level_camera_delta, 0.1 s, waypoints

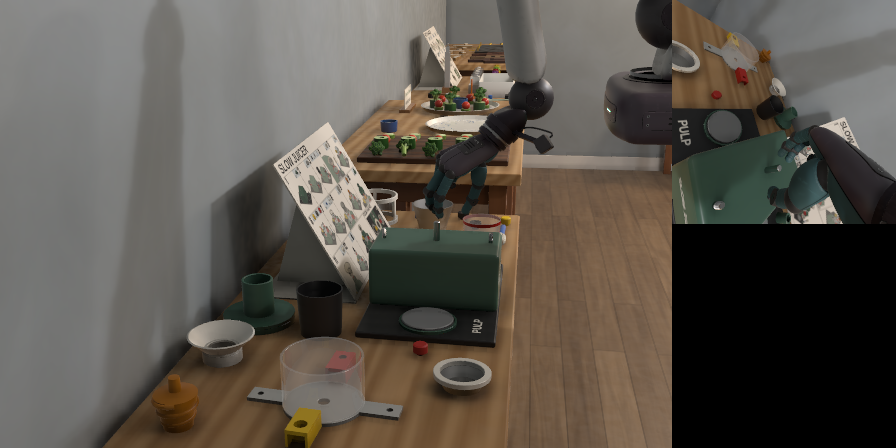R 198 419 1387, -17 96 24, -92 -7 -38, 43, tips 15 18 125, 23 76 126, 6 76 126, -10 41 66, -22 39 60. Base. Camera 603, -1 30 95, 100 3 0

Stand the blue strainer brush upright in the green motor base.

R533505567496510502497t501505498i500495500m500496499r500500500l500500500 B500500500
